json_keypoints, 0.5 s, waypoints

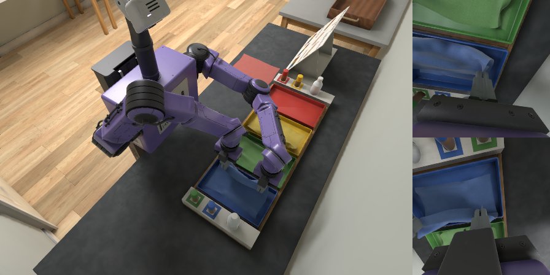R 386 -22 915, 0 -13 -99, -100 1 0, 2. L 551 -27 908, -1 -13 -99, 100 -1 0, 2. Base. Camera 600 -436 1800, -33 45 -83, 83 56 -3
{"right": {"points": [386.2, -6.3, 1034.4, 396.7, -21.8, 915.4, 374.7, -21.5, 915.4]}, "left": {"points": [552.1, -11.4, 1027.2, 562.4, -27.5, 908.3, 540.5, -27.3, 908.3]}, "base": [0.0, 0.0, 0.000]}

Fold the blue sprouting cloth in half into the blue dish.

{"right": {"points": [386.1, -40.0, 1023.9, 395.5, -44.4, 903.9, 375.5, -44.1, 904.0]}, "left": {"points": [551.9, -41.6, 1019.5, 563.9, -46.2, 899.6, 539.9, -45.9, 899.6]}, "base": [0.2, 0.0, 0.001]}
